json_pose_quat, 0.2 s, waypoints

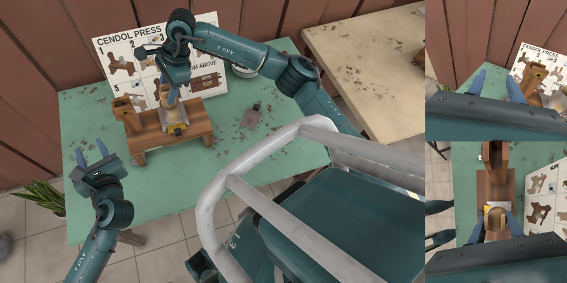R 558 -34 253, 1 34 -94, 100 -6 -1, 42. L 518 215 251, 98 -2 -20, -2 -100 0, 44. Base. Camera 110 106 848, 38 -24 -89, -55 -83 0
{"right": {"position": [0.558, -0.034, 0.253], "rotation": [0.123, -0.717, -0.675, -0.123], "gripper": 0.042}, "left": {"position": [0.518, 0.215, 0.251], "rotation": [0.007, 0.775, -0.008, 0.632], "gripper": 0.044}, "base": [0.000, 0.000, 0.000]}

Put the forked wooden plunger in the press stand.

{"right": {"position": [0.558, -0.034, 0.234], "gripper": 0.032}}
